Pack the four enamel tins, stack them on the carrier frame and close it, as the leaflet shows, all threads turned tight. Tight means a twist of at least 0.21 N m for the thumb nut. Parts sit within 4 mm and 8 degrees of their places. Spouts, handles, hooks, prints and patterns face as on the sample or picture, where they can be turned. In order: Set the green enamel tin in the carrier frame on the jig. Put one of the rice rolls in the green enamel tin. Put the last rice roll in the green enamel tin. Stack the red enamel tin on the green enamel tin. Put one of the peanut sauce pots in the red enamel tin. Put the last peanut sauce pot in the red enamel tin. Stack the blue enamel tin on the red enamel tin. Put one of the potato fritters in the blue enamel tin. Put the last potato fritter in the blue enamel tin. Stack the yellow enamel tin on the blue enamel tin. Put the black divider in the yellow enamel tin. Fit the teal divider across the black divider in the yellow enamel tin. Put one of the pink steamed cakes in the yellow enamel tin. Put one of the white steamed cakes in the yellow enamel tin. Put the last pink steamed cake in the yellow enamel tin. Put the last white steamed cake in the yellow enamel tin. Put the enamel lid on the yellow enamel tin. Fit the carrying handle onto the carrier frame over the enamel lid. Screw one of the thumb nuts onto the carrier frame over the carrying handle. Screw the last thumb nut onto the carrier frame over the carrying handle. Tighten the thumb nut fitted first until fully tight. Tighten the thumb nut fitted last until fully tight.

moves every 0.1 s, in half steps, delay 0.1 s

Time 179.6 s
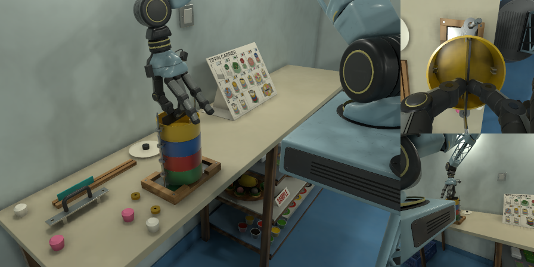C526 R477586463512599498578489439000t500488676i530608670m500509678r470603672e564465504

R498510501
hold
Ri500499500r500498501
hold
R502500499
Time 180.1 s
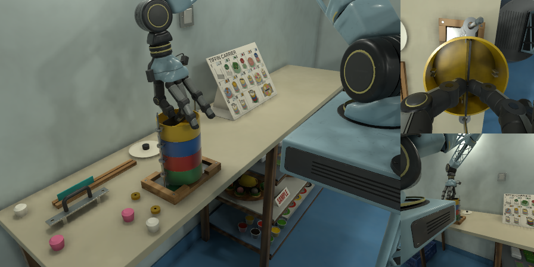C526 R477589463512599498578489439000t500488676i530608670m500509678r470596676e563466505

R502502499503500501500i500495503r500499500
Ri500493504
R501504497503500501500
R500506500
R500508500i500497501
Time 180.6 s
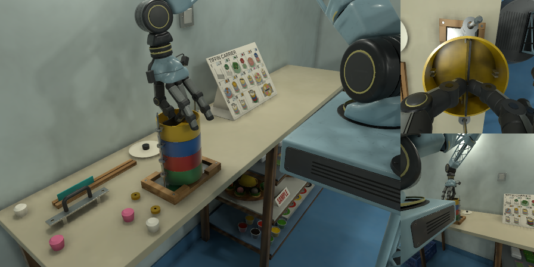C526 R477589463512599499578490438000t500488676i530602674m500509678r470594676e562465504

R500508500
R500510500i500497501
R500510500i500496501
R500510500
R502510499e497510507
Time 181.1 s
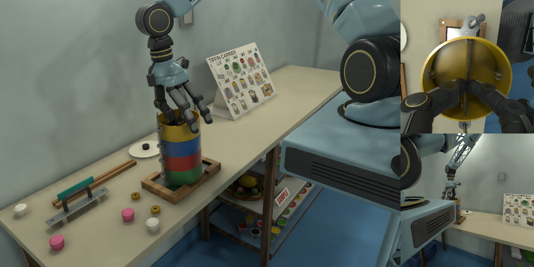C526 R477592463512599499578491438000t500488676i530597675m500509678r470595676e561466504

R502510499
R500510500
R500510500
R500510500
hold
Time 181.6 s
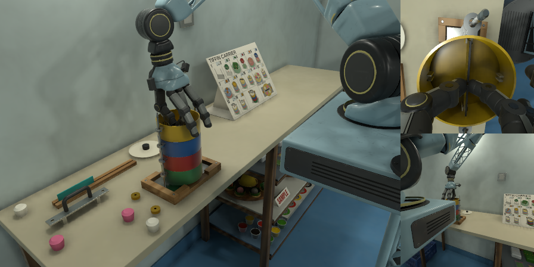C526 R477594462512599499578491438000t500488676i530595676m500509678r470595676e560468506

R500502500
R500500500
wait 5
Rt500506498m500490496
Rt500501500m500499500
Rt500499500m500501500
hold
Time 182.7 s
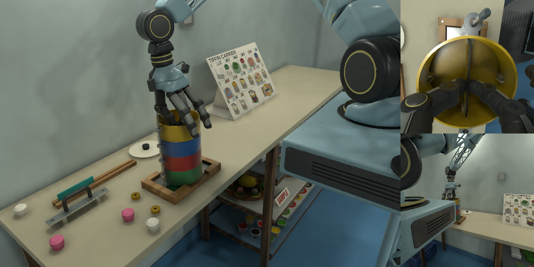C526 R477595463511599499578491438000t500488676i530595676m500510678r470595676e560468506

Rt500499499m500500499
Rt500499500m500500499
Rt500495500i500502499m500504500r500502499
Rt500490500i500514493m500510500r500515492
Ri500517491r500517491
Rt500495500i500521488m500506500r500517490
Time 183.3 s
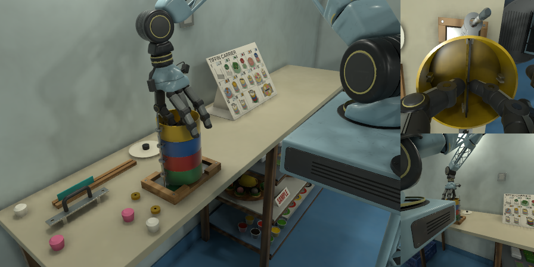C526 R477595463512599499578491438008t500483676i530598674m500514678r470598675e560468506

Ri500515490m500501500r500515489
Ri500513490r500513490
Rr500510492
Ri500505496
R500490500i500505496r500503498
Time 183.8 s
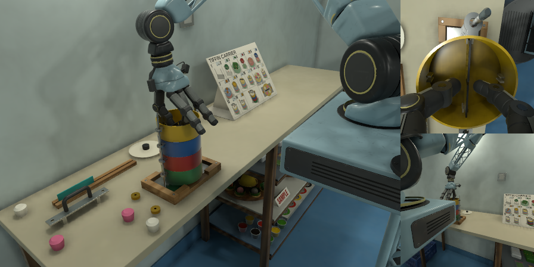C526 R477595463512599499578491438018t500478676i530619662m500519678r470622659e560468506

R500470500i500505496
R500448500
R500434500
R489434497i500501499
R470444493
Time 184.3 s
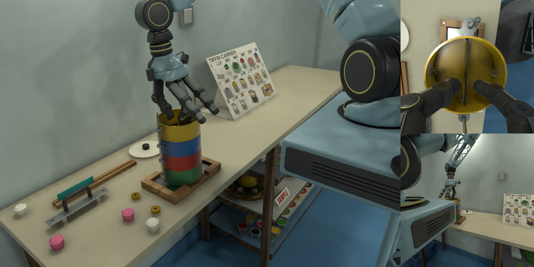C526 R477586462511599500578491438018t500478676i530625657m500519678r470625657e564464503

R445456487498500501500
R419462479e446516493
R403470475498502501500e425526492
R392486472499502503500e412532486
R390502473e408536483
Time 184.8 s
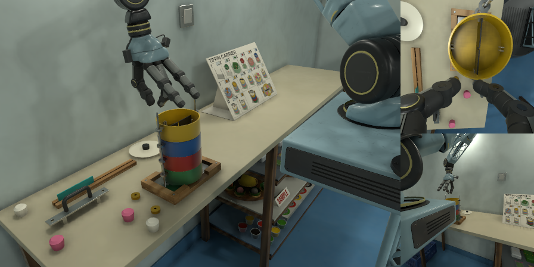C526 R462574458511599498578491438018t500478676i530625657m500519678r470625657e555465500

R393516471500500504500e407544482
R397530474e410550482
R401548476500502504500
R409564478
R422580480499500505500
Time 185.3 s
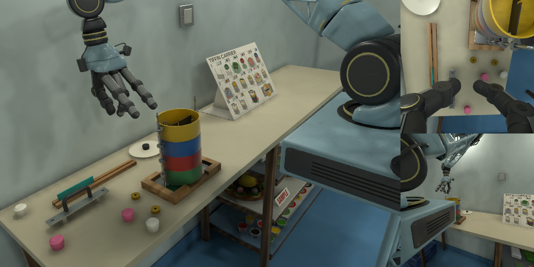C526 R435579451509600498577491437018t500478676i530625657m500519678r470625657e531477496

R436592483499500505500
R451600488e446564496
R462600491501502506500e456562501
R475596494
R486584497500500504500
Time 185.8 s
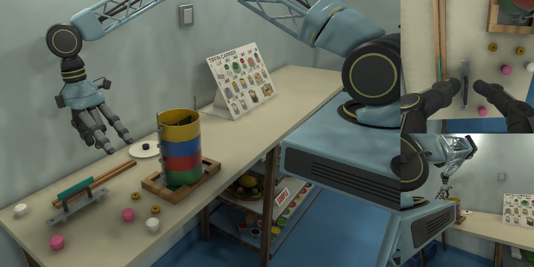C526 R418601447507600497577492437018t500478676i530625657m500519678r470625657e514494493

R493572500
R497558499499500503500
R500544500
R502528499499500503500
R501514502
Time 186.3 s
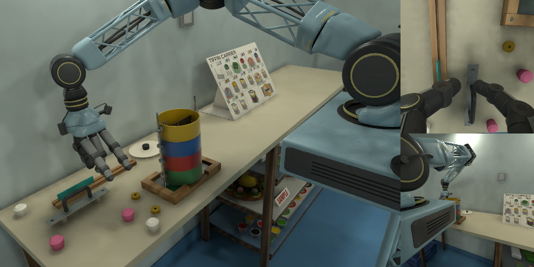C526 R416619447505600496577494436018t500478676i530625657m500519678r470625657e508503493

hold
hold
hold
R479506496
R456514497
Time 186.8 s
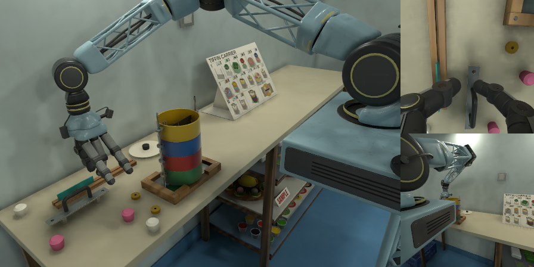C526 R416621447504600496577494437018t500478676i530625657m500519678r470625657e508503493

R435522493e456550473
R428524493
R431524495
R441526496
R463534497
